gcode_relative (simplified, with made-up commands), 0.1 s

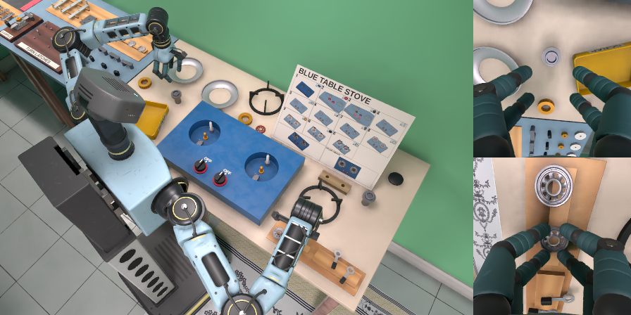R 297 -426 30, 0 0 -100, 95 30 0, 9, tips 19 -9 131, 19 16 131, -19 14 132, -19 -10 132. L 402 308 166, -1 0 -100, -95 -31 1, 45, tips 19 31 131, 19 -30 131, -19 -30 131, -19 30 131. Base. Camera -67 -586 1120, 34 40 -85, 72 -69 -3

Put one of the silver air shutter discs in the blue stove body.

T1 G91 G1 X-0.1 Y0.3 Z1.4 A0.0 B0.0 C0.0 S0.0
T1 M100 (thumb) -0.1 2.1 -1.1
T1 M100 (index) 0.0 -3.7 -1.6
T1 M100 (middle) 0.0 -4.3 -1.6
T1 M100 (ring) 0.0 3.7 -1.6
T2 G91 G1 X0.0 Y0.0 Z0.0 A0.0 B0.0 C0.0 S45.3
